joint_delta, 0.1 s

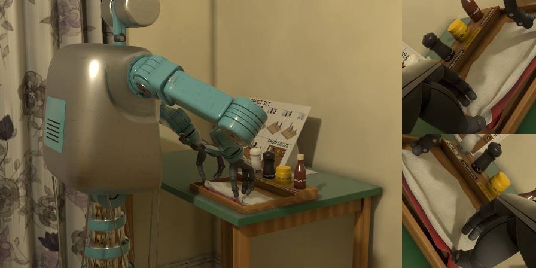R joints 48 71 -81 137 17 -58 67, 362 -229 830, -1 0 -100, 96 29 -1, 29, tips 15 25 124, 21 69 125, 4 69 125. L joints 66 14 -96 117 19 -88 85, 371 -40 838, 0 0 -100, -94 33 0, 28, tips 15 -25 124, 21 -68 125, 4 -68 125. Torso joints 301. Base. Camera -596 -1510 1294, 53 83 -17, 84 -54 -1

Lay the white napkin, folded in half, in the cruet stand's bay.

R543518528539576465475524t500487500i500512500m500513500 L536502548562559434492525t500513500i500487500m500487500 B500500500
